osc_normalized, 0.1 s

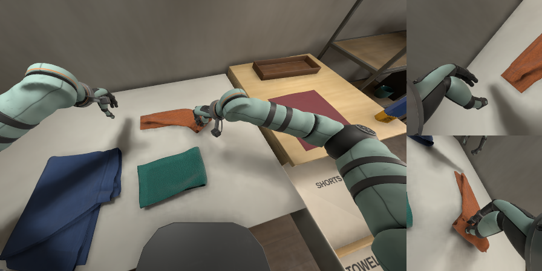R 547 14 800, 9 11 -99, 61 78 14, 1, tips 12 29 105, 18 43 106, 1 43 105. L 554 327 867, 0 0 -100, -98 -19 0, 40, tips 13 -13 105, 18 -66 106, 3 -66 105. Base. Head 0 42. Camera 213 1 1233, 54 0 -84, 0 -100 0

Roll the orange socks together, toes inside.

[0.007, 0.008, 0.007, -0.047, 0.035, 0.011, 1.00, 0.000, 0.000, 0.000, 0.000, 0.000, 0.000, 0.000, 0.000, 0.000, 0.000, 0.000, 0.000, 0.000, 0.000, 0.000, 0.02, 0.000, 0.000, 0.000, 0.000, 0.000, 0.000, 0.000, 0.000, 0.000, 0.000, 0.000, 0.000, 0.000, 0.000]
